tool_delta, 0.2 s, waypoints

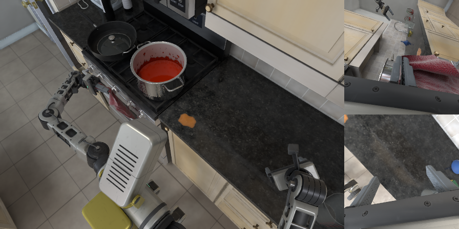R 339 743 223, 18 83 53, 92 -34 21, 99. L -377 913 679, 89 -2 -46, -1 100 -7, 2. Camera 1996, -4 86 50, 100 5 0

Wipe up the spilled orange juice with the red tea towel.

R494482526499503510500 L499450510501504466498
